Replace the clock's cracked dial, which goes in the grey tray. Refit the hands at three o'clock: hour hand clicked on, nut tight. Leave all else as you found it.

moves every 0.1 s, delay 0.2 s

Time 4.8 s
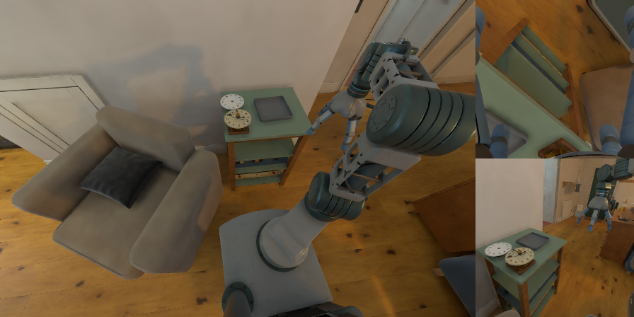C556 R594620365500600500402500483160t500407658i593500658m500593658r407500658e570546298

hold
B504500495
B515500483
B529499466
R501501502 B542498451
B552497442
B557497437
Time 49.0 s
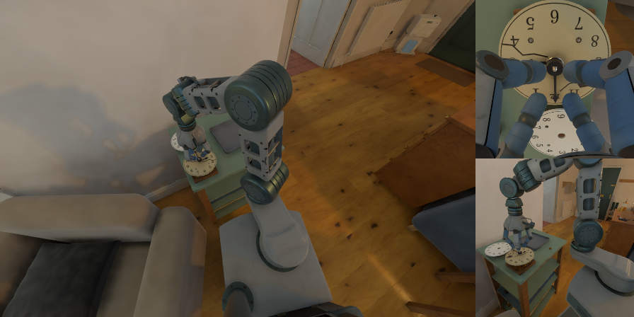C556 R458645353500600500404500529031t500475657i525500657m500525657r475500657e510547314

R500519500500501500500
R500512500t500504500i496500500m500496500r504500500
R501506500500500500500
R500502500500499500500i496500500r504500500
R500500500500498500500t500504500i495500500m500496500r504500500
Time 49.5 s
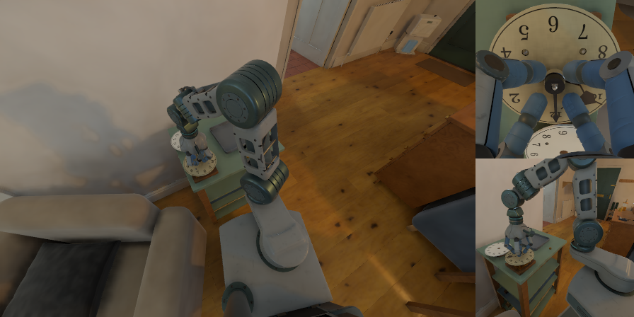C556 R458654353500600500405500531030t500476657i524500657m500524657r476500657e506548317

Rm500496500r504500500
Rt500504500i495500500m500496500r504500500
Rt500502500i500500501m500496500r500500501
Rt500501499i496500498m500497498r503500498
Rt500504497i491500495m500493496r508500495
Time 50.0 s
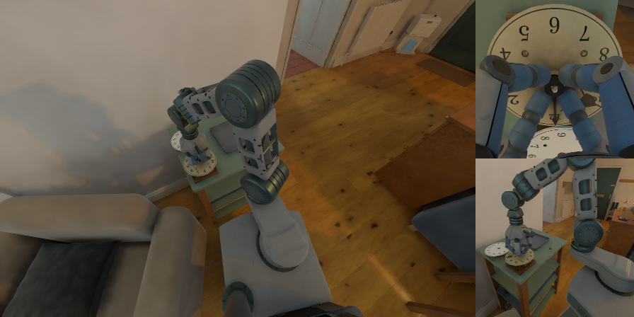C556 R458655353500600500404500529019t500481657i519500658m500519657r481500658e506549317

R500499500t500507496i487500493m500489494r513500493
R500495500
R501490500r511500495
R502481500500499500500
R504475501500497500500
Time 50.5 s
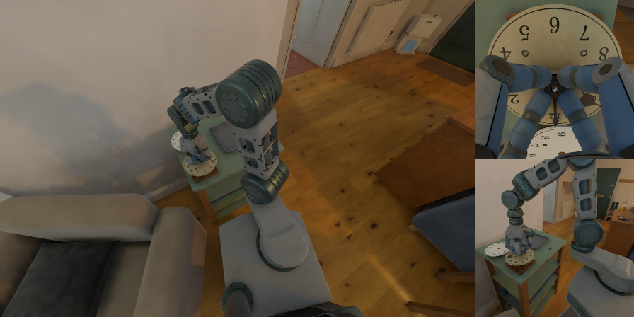C556 R458654353500600500404500529016t500482656i517500657m500518657r482500657e506548317

R512475503500489500500
R524480505500480500500
R539489508500470500500
R549498509500461499500
R552507511500455499500
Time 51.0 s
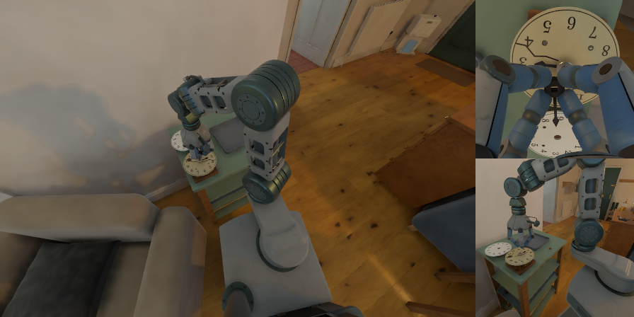C556 R463643354500600500401500513016t500482656i517500657m500518657r482500657e515547313

R552515511500452500500
R548524509500451500500
R542533508500451499500
R531542506500455499500
R522547504500461500500
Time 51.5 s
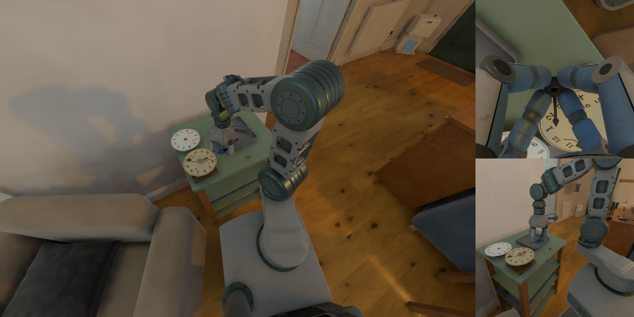C556 R489648359499600500422500438016t500482656i517500657m500518657r482500657e532546313

R512542502500473500500
R504534501501486500500
R500523500501494500500
R500514500t500504498i492500496m500492496r508500496
Rt500501500i497500499m500497499r503500499
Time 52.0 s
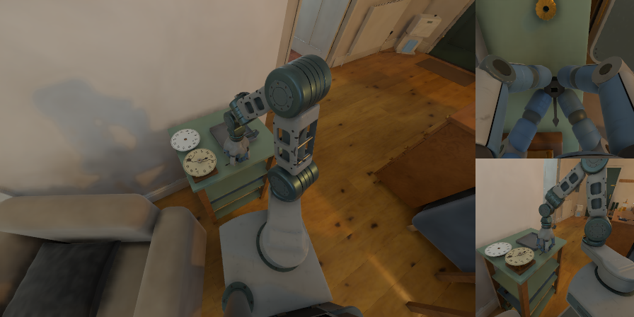C556 R500670361500600499470499405016t500482656i517500657m500518657r482500657e529549325

R500502500t500499500i501500500m500501500r499500500
R500500500t500497500i503500500m500503500r497500500
Rt500495500i505500500m500505500r495500500
Rt500493500i508500500m500507500r493500500
Rr495500500
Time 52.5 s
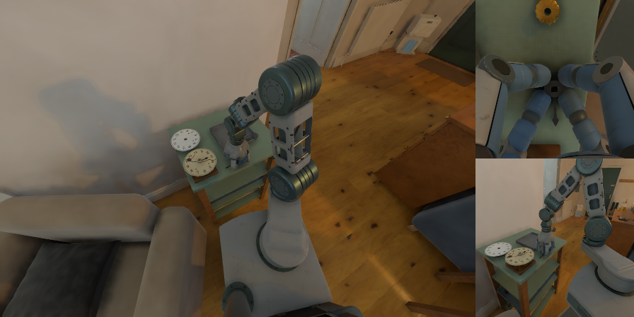C556 R500673361500600500472500404020t500481656i519500657m500519657r480500657e527550327

Rt500497501i504500500
hold
hold
R500493500
R500485500
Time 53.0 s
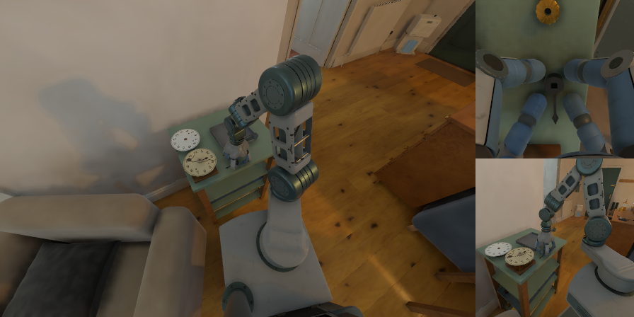C556 R500673361500600500472500404033t500474657i526500657m500526657r474500657e527550327

R498473499
R493464498
R482459497
R472459495
R461465492500499500500
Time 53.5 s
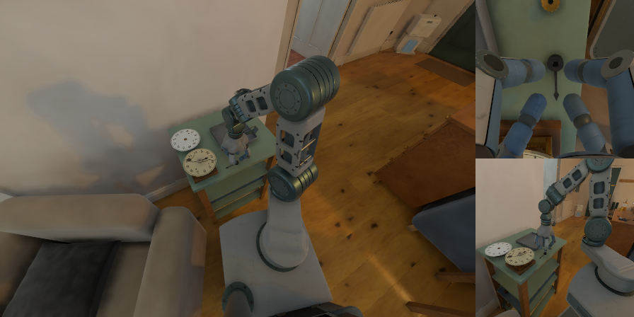C556 R498661361500600500472500404034t500474657i526500657m500526657r474500657e532548320

R454472490
R448481490499499500500
R447488490499499500500
R452494490
R459496491500499500500
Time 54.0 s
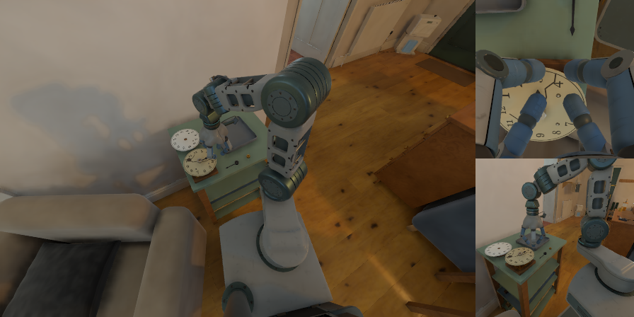C556 R475645356500600500473500404034t500474657i526500657m500526657r474500657e527547316

R469498494
R480499497
R491500499
R497500499
hold
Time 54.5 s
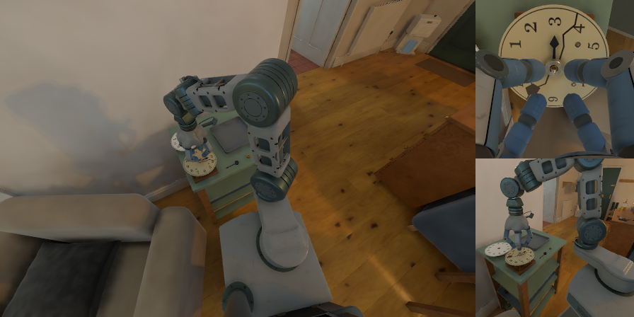C556 R458644353500600500474500404034t500474657i526500657m500526657r474500657e514548318

R500500500
R500501501
R501506501
R501513500
R500521500
R500524500
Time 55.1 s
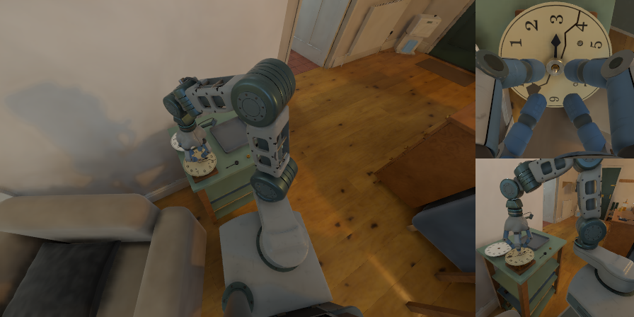C556 R458646353500600500474500404034t500474657i526500657m500526657r474500657e513548318

R500521500
R500514500
R500507500
hold
hold
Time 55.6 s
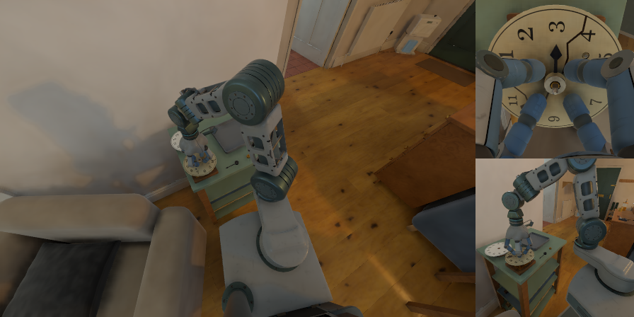C556 R458656353500600500474500403034t500474657i526500657m500526657r474500657e509550321

Rt500505500i495500500m500496500r504500500
hold
Rt500505500
Rt500505500i495500500m500496500r504500500
Rt500505500i495500500m500496500
Rt500505500i495500500r504500501
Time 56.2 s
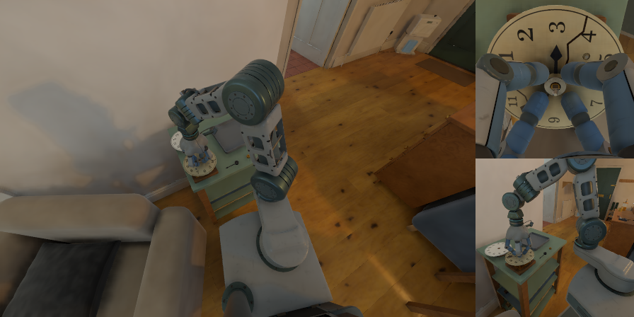C556 R458656353500600500474500403025t500479658i522500657m500523657r478500657e509550321

Rt500500499i501500500m500496501r504500501
R500500500t500500499i501500499m500501500r504500500
Rt500512494i483500491m500485492r514500492
Rt500521489i470500482m500473483r526500483
Rt500519490i472500484
Rt500515492i477500487m500477487r521500487
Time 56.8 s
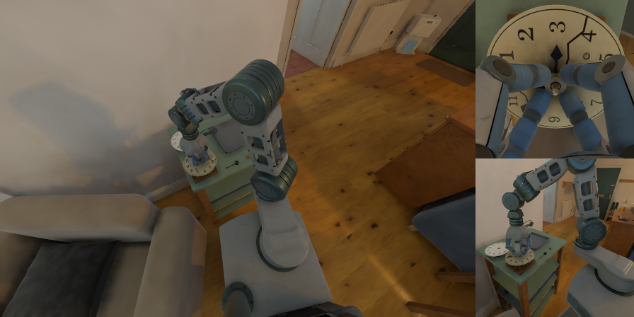C556 R458656353500600500474500403018t500482657i519500657m500520657r482500658e509550321

Rt500509495i482500490m500484491r515500491
Rt500510495i481500489m500483490r516500490
Rt500511494i480500488m500482489r517500489
Ri479500487m500481488r518500488
Rt500512492i478500486m500479487r519500487
R500502500t500513492i477500485r520500486
R500501500t500514492i476500485m500478486r521500486
Ri475500484m500477485r522500485
R500500500t500515491i474500483m500476484r523500484
R500499500t500516490i473500482m500475483r524500483
Ri472500481m500474482r525500482
R500498500t500514491i476500484m500477485r521500485
Rt500516489i472500480m500474481r525500482
R500497500t500518488i470500478m500471479r528500480
R500496500t500519487i469500476m500470478r529500478
Rt500520487i468500476m500469477
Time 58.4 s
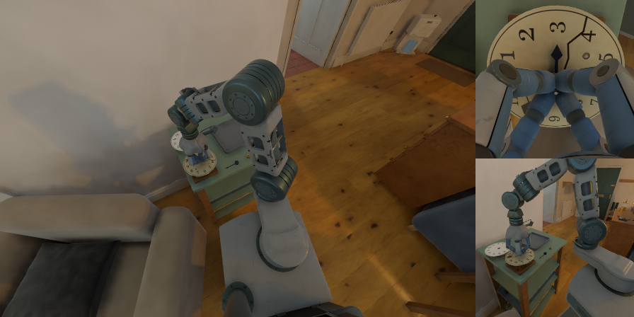C556 R458655353500600500474500403005t500490654i512500655m500513654r488500654e509550321

R500495500t500520486i467500474m500468476r530500476
Rt500521486i466500474m500468475r531500476
hold
R501500500t500517489i472500480m500473481r526500481
Rt500514492i476500484m500477485r521500486
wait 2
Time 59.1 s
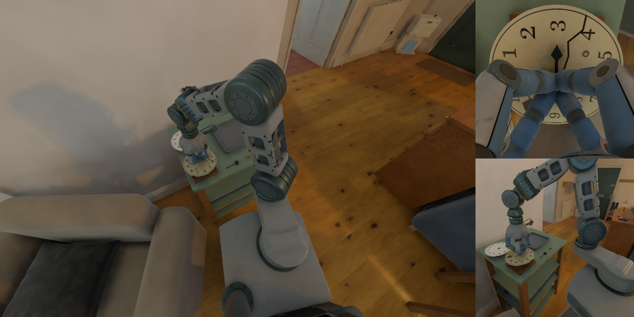C556 R458654353500600500474500403005t500490654i512500655m500513654r488500654e510550320

R500494500
R500487500
R502478501
R507473503
R521474509500498500500
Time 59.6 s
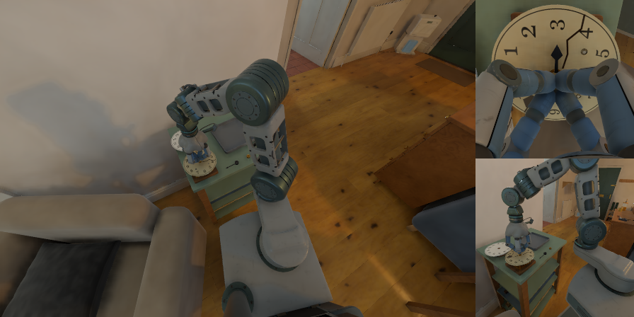C556 R458651353500600500474500403005t500490654i512500655m500513654r488500654e511549320

R535481516500496500500t500516489i472500480m500474481r525500482
R547489522500496500500t500516490i473500481m500475483r524500483
R554495524500495499500t500514491i476500484m500477485r521500485
R557499525500494499500t500515490i474500482m500475483r523500484
R558502526500494500500t500518488i471500478m500472480r527500480
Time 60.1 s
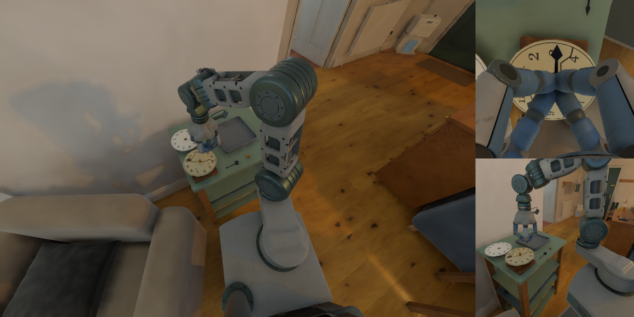C556 R471640359499600500478500402005t500490654i512500655m500513654r488500654e523547317

R557504526500494500500t500520486i467500475m500469476r530500477
R557506526500494499500t500521485i466500473m500467474r531500475
R556509525500494499500
R556511525500494500500
R555515525500493500500
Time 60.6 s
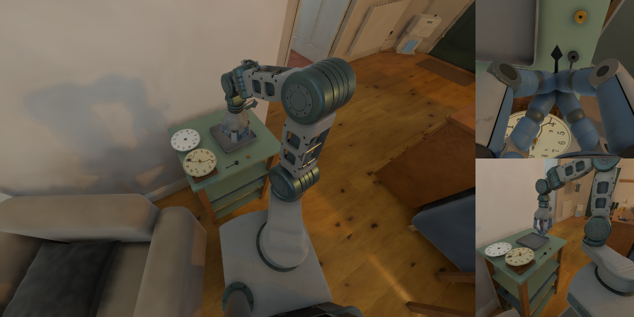C556 R502641373500600500489500401005t500490654i512500655m500513654r488500654e538547317

R553519525501494500500
R549527523501494499500
R545535520500494499500
R533542515500496500500
R521544510501497500500e510516526
